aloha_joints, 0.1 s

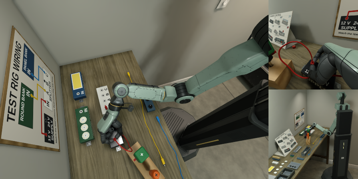R joints -42 19 89 48 -83 -13, 348 515 39, -56 24 -79, 32 95 7, 1, tips 24 40 129, 25 67 131, 8 54 76, -13 52 68. Torso joints 672. Base. Camera 236 548 738, 27 -41 -87, -79 -62 5
[-0.738, 0.329, 1.546, 0.840, -1.440, -0.223, 0.01, 0.024, 0.040, 0.129, 0.025, 0.067, 0.131, 0.008, 0.054, 0.076, -0.013, 0.052, 0.068, 0.672, 0.000, 0.000, 0.000]

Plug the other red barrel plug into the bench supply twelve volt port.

[-0.739, 0.330, 1.537, 0.842, -1.436, -0.228, 0.04, 0.022, 0.035, 0.130, 0.024, 0.077, 0.130, 0.008, 0.053, 0.087, -0.013, 0.051, 0.076, 0.672, 0.000, 0.000, 0.000]
